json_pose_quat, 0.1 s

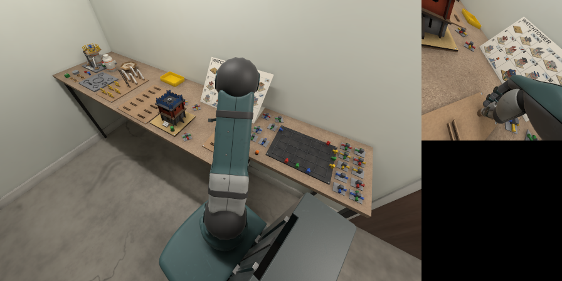R 421 -417 43, 0 0 -100, 63 -77 0, 2, tips 16 39 124, 24 53 125, 7 59 126. Base. Head -45 50. Camera -6 118 732, 45 -45 -77, -71 -71 0
{"arm": {"position": [0.421, -0.417, 0.043], "rotation": [0.001, 0.942, 0.336, 0.001], "gripper": 0.002, "thumb": [0.016, 0.039, 0.124], "index": [0.024, 0.053, 0.125], "middle": [0.007, 0.059, 0.126]}, "base": [0.000, 0.000, 0.000], "head": [-0.785, 0.874]}

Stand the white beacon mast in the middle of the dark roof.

{"arm": {"position": [0.420, -0.416, 0.044], "rotation": [0.001, 0.942, 0.336, 0.000], "gripper": 0.000, "thumb": [0.017, 0.053, 0.119], "index": [0.022, 0.049, 0.123], "middle": [0.006, 0.049, 0.121]}}
